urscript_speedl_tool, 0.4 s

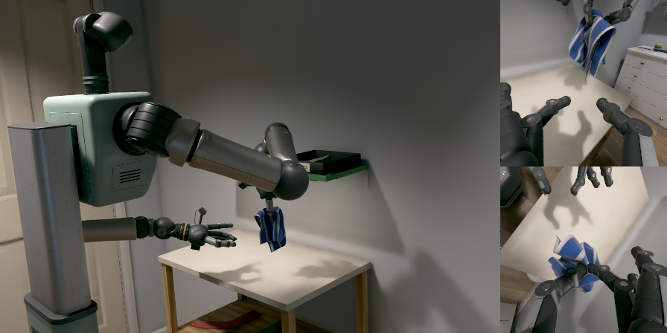R 38 457 1676, 2 89 46, 1 -46 89, 0, tips 0 -5 145, 23 78 145, 0 12 147, -23 77 145. L -99 560 1693, 97 25 0, 0 -1 -100, 39, tips 0 29 145, 23 -102 129, 0 -28 146, -23 -101 131. Base. Camera 701, -1 18 98, 100 6 0

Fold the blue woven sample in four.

speedl(in_tool([-0.001, -0.001, -0.001, 0.00, 0.00, 0.00]), a=5) # right
rq_move(255) # right
set_thumb([0.000, 0.000, 0.000]) # right
set_index([0.000, 0.000, 0.000]) # right
set_middle([0.000, 0.000, 0.000]) # right
set_ring([0.000, 0.000, 0.000]) # right
speedl(in_tool([0.039, 0.050, 0.037, 0.25, 0.00, -0.07]), a=5) # left
rq_move(175) # left
set_thumb([0.000, 0.000, 0.000]) # left
set_index([0.000, 0.000, 0.000]) # left
set_middle([0.000, 0.000, 0.000]) # left
set_ring([0.000, 0.000, 0.000]) # left
set_base([0.000, 0.000, 0.000])
